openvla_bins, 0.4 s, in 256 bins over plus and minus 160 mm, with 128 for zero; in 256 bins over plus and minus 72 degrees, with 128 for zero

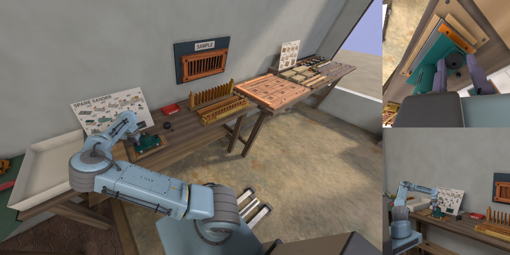R -329 99 784, 0 72 69, -99 -8 8, 32. Base. Camera 686, 0 -72 -70

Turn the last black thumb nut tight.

129 128 128 128 129 129 141 128 128 128
